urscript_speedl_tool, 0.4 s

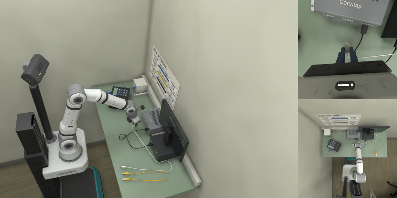R 34 1375 1130, 20 97 15, 60 0 -80, 15. Base. Camera 1458, 7 70 71, 100 -10 0

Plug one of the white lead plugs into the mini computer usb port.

speedl(in_tool([0.089, -0.019, 0.079, -0.18, 0.00, 0.60]), a=5)
rq_move(237)
set_base([0.000, 0.000, 0.000])
